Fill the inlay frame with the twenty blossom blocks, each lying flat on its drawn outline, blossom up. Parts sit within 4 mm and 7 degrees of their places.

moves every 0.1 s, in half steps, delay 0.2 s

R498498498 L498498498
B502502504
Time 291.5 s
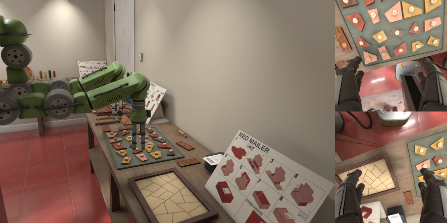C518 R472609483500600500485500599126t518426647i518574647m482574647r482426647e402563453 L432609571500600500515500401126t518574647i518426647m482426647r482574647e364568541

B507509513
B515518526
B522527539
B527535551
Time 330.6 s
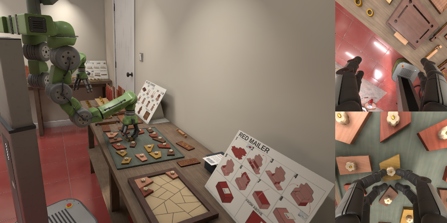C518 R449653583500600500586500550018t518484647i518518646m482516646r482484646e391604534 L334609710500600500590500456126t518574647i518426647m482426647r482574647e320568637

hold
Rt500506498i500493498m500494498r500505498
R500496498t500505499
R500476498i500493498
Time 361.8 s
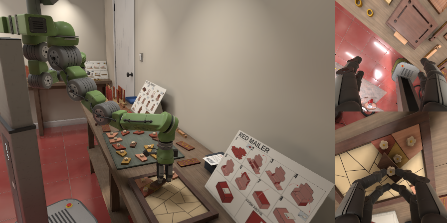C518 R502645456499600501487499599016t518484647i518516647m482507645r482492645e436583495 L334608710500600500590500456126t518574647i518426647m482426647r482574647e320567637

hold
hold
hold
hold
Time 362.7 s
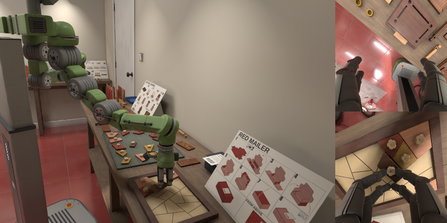C518 R503645455500600500488500599016t518484647i518516647m482507645r482492645e436582494 L334608710500600500590500456126t518574647i518426647m482426647r482574647e320567637

hold
hold
R498506500500498500500
R498514500500496500500
R498516500
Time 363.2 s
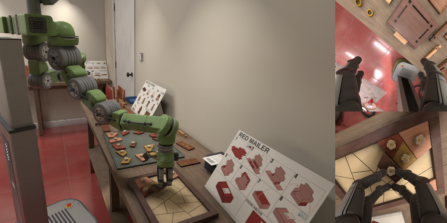C518 R503645455500600500488500599016t518484647i518516647m482507645r482492645e436582494 L334608710500600500590500456126t518574647i518426647m482426647r482574647e320567637

R498516500
R496514502
R496510502
R496508502
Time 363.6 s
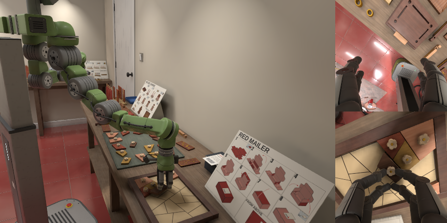C518 R503649455499600500486500599016t518484647i518516647m482507645r482492645e436582494 L334608710500600500590500456126t518574647i518426647m482426647r482574647e320567637

R496504502
hold
hold
R498498500
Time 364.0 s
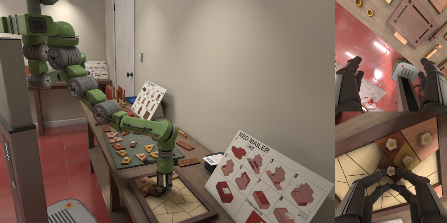C518 R502651456500600500486500599016t518484647i518516647m482507645r482492645e436583494 L334608710500600500590500456126t518574647i518426647m482426647r482574647e320567637

hold
Rt500505499i500493498
Rt500502500i500497500
Rt500499500i500501500m500501500r500499500
Ri500501500m500502500r500498500
Rt500498499i500502499m500503500r500497500
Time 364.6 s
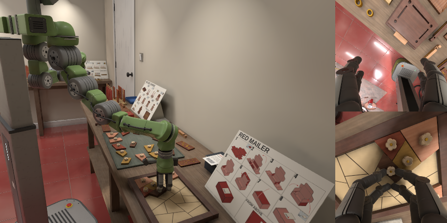C518 R502651456500600500486500599019t518483647i518518647m482507645r482491645e436583494 L334608710500600500590500456126t518574647i518426647m482426647r482574647e320567637

Rt500497499i500502499m500503500r500497500
Rt500494500i500505500m500508501r500492501
Rt500496500m500511501r500491501
Ri500502500m500510501r500491501
Rm500507501r500494501
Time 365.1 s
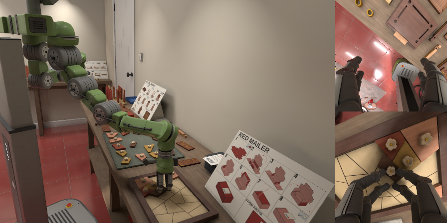C518 R502651456500600500486500599025t518479647i518521647m482512645r482486645e436583494 L334608710500600500590500456126t518574647i518426647m482426647r482574647e320567637

Rm500504501
Rr500498501
hold
hold
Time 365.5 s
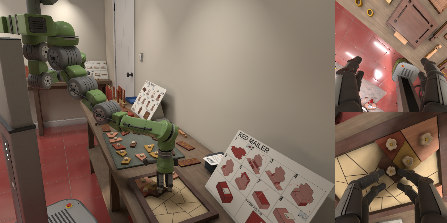C518 R502651456500600500486500599028t518478647i518522646m482521646r482478647e436583494 L334608710500600500590500456126t518574647i518426647m482426647r482574647e320567637

R498474500
R496452504t500499500i500502500m500502500r500498500
R483450523500498500500
R466458549500494500500t500499500
R449466578500488500500
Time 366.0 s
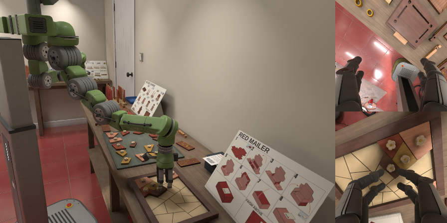C518 R501644458500600500485500599029t518477647i518523646m482522646r482477647e434585496 L334608710500600500590500456126t518574647i518426647m482426647r482574647e320567637

R436472602500486502500
R432478614502486502500
R432484614502484502500
R432492612502484502500
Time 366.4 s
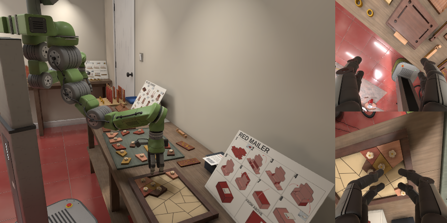C518 R489637478501600499476501597030t518477647i518524647m482523646r482476647e420595508 L334608710500600500590500456126t518574647i518426647m482426647r482574647e320567637

R432498612502484504500
R430502612502484504500
R430502612502484502500
R432502612502486502500
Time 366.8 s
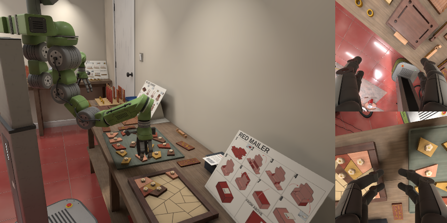C518 R472636505501600499464502593031t518477647i518524647m482523646r482476647e403600520 L334608710500600500590500456126t518574647i518426647m482426647r482574647e320567637

R432502612504486502500
R432502612504484502500
R430502612502484504500
R432502612502484504500
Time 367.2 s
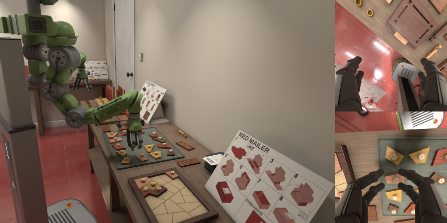C518 R458636529501600499453501588031t518477647i518524647m482523646r482476647e387602526 L334609710500600500590500456126t518574647i518426647m482426647r482574647e320567637

R432502610502484502500
R432502610502486502500
R432502610504486502500
R438502598504486502500
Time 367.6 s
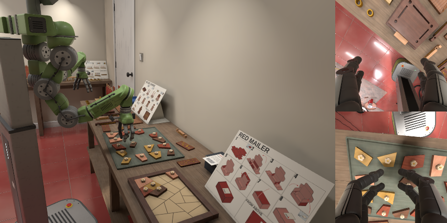C518 R443636553501600499444502583031t518477647i518524647m482523646r482476647e378601525 L334609710500600500590500456126t518574647i518426647m482426647r482574647e320567637

R449502580502488502500
R464500557502492502500
R477500535
R487500516504498502500
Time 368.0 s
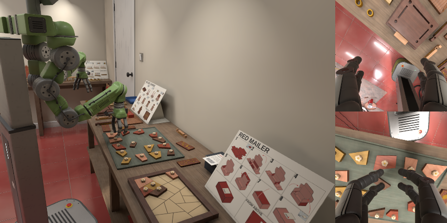C518 R434636568500600499438501579031t518477647i518524647m482523646r482476647e378601523 L334609710500600500590500456126t518574647i518426647m482426647r482574647e320567637

R496500504502498500500
hold
hold
hold
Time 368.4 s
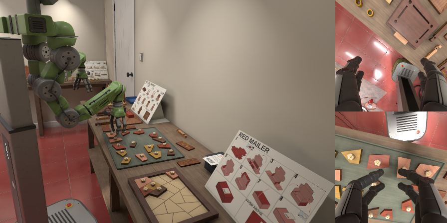C518 R432636570500600500437501578031t518477647i518524647m482523646r482476647e378602524 L334609710500600500590500456126t518574647i518426647m482426647r482574647e320567637

hold
R500500496
hold
R500500496
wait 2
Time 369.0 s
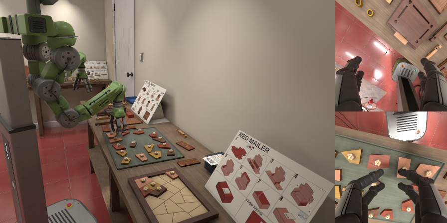C518 R433636570500600500437500578031t518477647i518524647m482523646r482476647e378602523 L334609710500600500590500456126t518574647i518426647m482426647r482574647e320567637

R500500498
B499497500
B496488500
B492475500
B487463500
B484453500
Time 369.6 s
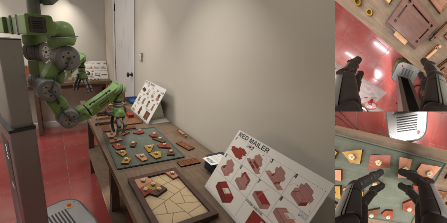C518 R434636567501600499437501578031t518477647i518524647m482523646r482476647e380602519 L335610707500600499590499456126t518574647i518426647m482426647r482574647e322567632

B482446500
B480442500
B480443500
B482447500
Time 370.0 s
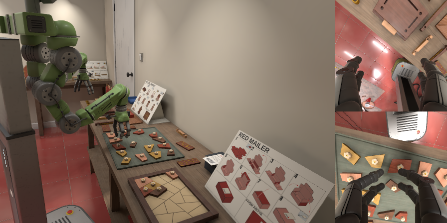C518 R444637546500600500437500578031t518477647i518524647m482523646r482476647e390602497 L345608686500600500590500456126t518574647i518426647m482426647r482574647e332567610

R496498504500500500500 B484453500
B487461500
B491473500
B495486500
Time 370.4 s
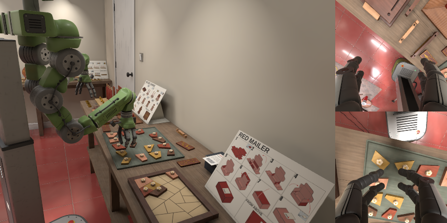C518 R455637523500600500437500578031t518477647i518524647m482523646r482476647e400602477 L356608663500600500590500456126t518574647i518426647m482426647r482574647e342567591

hold
hold
hold
hold
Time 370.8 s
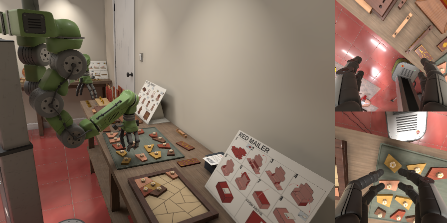C518 R456636520500600500437500578031t518477647i518524647m482523646r482476647e402602474 L357609660500600500590500456126t518574647i518426647m482426647r482574647e343567588

L502494492
hold
hold
hold
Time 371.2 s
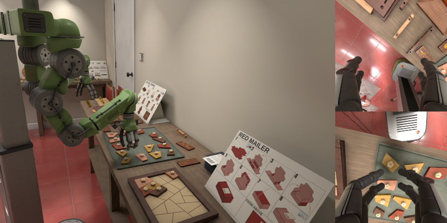C518 R456636521500600500437500578031t518477647i518524647m482523646r482476647e401602474 L357609660500600500590500456126t518574647i518426647m482426647r482574647e343567588

hold
R498514500
R500530500e496514498
R500540500e494510496
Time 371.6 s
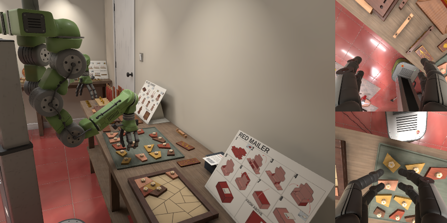C518 R456637520500600500437500578031t518477647i518524647m482523646r482476647e402603474 L357609660500600500590500456126t518574647i518426647m482426647r482574647e343567588

R500540500
R500532498
R500520500
R500510500
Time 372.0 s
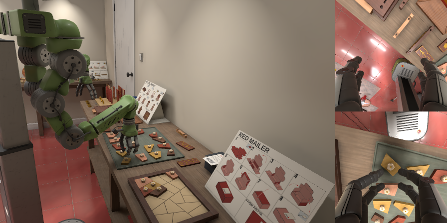C518 R456645521500600500437500578031t518477647i518524647m482523646r482476647e401605473 L357609660500600500590500456126t518574647i518426647m482426647r482574647e343567588

hold
hold
hold
hold
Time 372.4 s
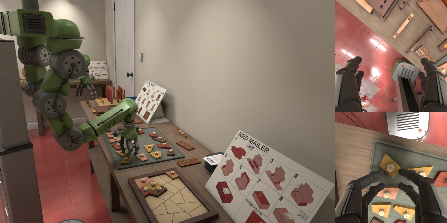C518 R456647521500600500437500578031t518477647i518524647m482523646r482476647e400606473 L357609660500600500590500456126t518574647i518426647m482426647r482574647e343567588

R500510496
R500520496
R500520498
R498516498t500503500i500497500m500498500r500503500
R498514496t500508500i500492500m500492500r500509500
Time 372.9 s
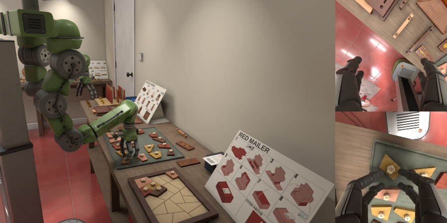C518 R457651521500600500437500578031t518477647i518524647m482523646r482476647e400607472 L357609660500600500590500456126t518574647i518426647m482426647r482574647e343567588

R500508496t500502499i500498499m500498499r500503499
R500502498t500505499i500492498m500492498r500508498
Rt500503500i500497500m500497500r500503500
Rr500503501
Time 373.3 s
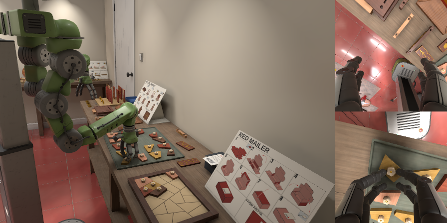C518 R456653521500600500437500578019t518482646i518518645m482517645r482483646e399607472 L357609660500600500590500456126t518574647i518426647m482426647r482574647e343567588

Rt500498500i500503501m500498501r500503501
Rt500501500i500498500m500499500r500501500
Rt500505498i500493497m500495498r500505497
Rt500507498i500492497m500495498r500505497
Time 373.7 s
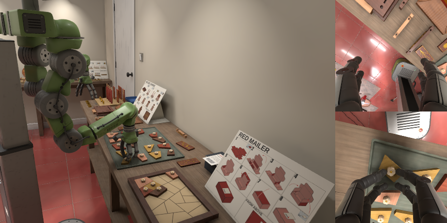C518 R456653521500600500437500578020t518482646i518518647m482515646r482486647e399607472 L357609660500600500590500456126t518574647i518426647m482426647r482574647e343567588

Rm500495498r500505498
R500496498
R500476498r500501500
R502456494500502500500i500493498
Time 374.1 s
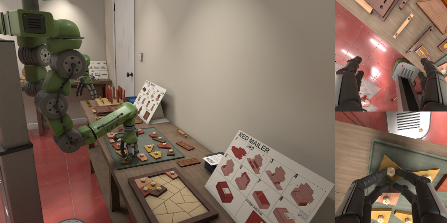C518 R456652521500600500437500578016t518484646i518517646m482510644r482491644e399607472 L357609660500600500590500456126t518574647i518426647m482426647r482574647e343567588

R515454477500506500500
R532462455500512500500
R553476428500518500500
R567490406500522500500e510480512 Le500502500
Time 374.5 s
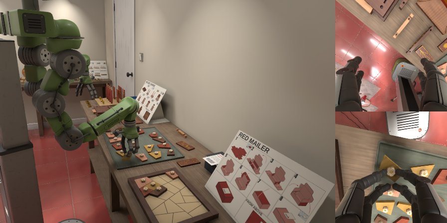C518 R461643514500600500442500582016t518484646i518517646m482510644r482491644e400604473 L357609660500600500590500456126t518574647i518426647m482426647r482574647e343567588

R576498397498524500500
R576500397498526500500
R576502397498526500500
R576500397498526498500
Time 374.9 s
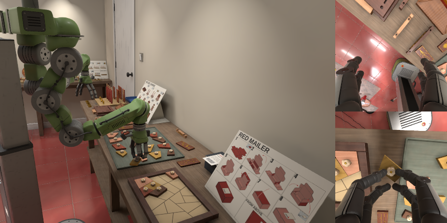C518 R478642493499600501458499591016t518484646i518517646m482510644r482491644e405602476 L357609660500600500590500456126t518574647i518426647m482426647r482574647e343567588

R576498397498526498500
R576498397498526498500
R576500399498526498500
R574502401498526498500
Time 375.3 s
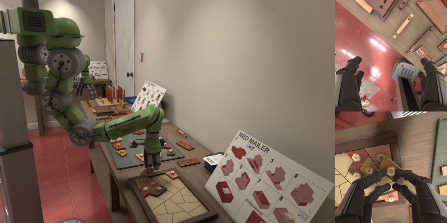C518 R492642474499600501474499597016t518484646i518517646m482510644r482491644e419601475 L357609660500600500590500456126t518574647i518426647m482426647r482574647e343567588

R567504408498522498500
R557508422496518498500
R540508447498514498500
R523508469498508498500
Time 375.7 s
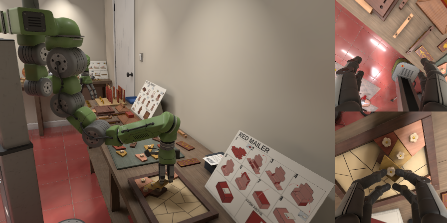C518 R507644454499600501491499600016t518484646i518517646m482510644r482491644e434599470 L358608660500600500590500456126t518574647i518426647m482426647r482574647e343567588

R509504484498504498500
R502500496
hold
hold
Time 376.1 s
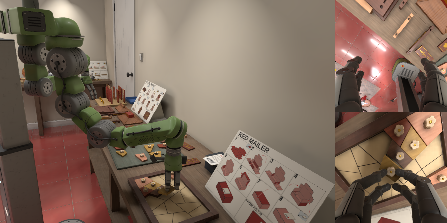C518 R510645450500600500495500600016t518484646i518517646m482510644r482491644e437598468 L357608660500600500590500456126t518574647i518426647m482426647r482574647e343567588

hold
hold
R498508500500502500500
R498516500
R500518500
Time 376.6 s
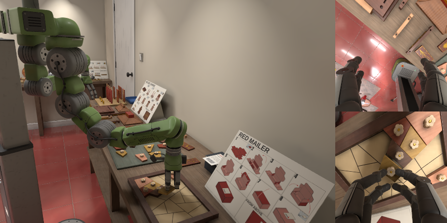C518 R510645450500600500495500600016t518484646i518517646m482510644r482491644e437598468 L357608660500600500590500456126t518574647i518426647m482426647r482574647e343567588

R500518500
R498516500
R496512500
R496508500
